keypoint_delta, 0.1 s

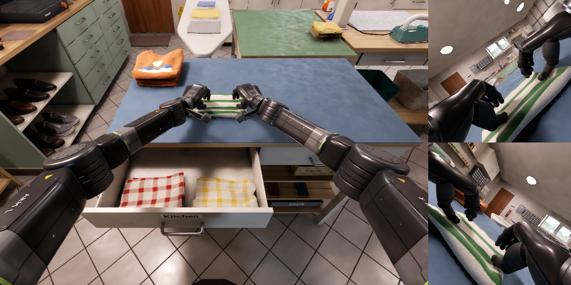R 93 500 673, -24 79 57, -30 -62 73, 19, tips 15 30 124, 21 65 125, 4 64 125, -12 65 122, -27 67 109. L -35 501 671, 24 79 57, -31 61 -73, 18, tips 15 -31 124, 21 -64 125, 4 -64 125, -13 -65 122, -28 -67 110. Base. Head 0 46. Camera 1387, 0 74 67, 100 0 0

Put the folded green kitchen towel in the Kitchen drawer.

R500502500502502497499497504t500498500i500500500m500500500r500501500l500501500 L500502500499504497502498504t500504501i500500501m500500500r500500500l500500500 B500500500
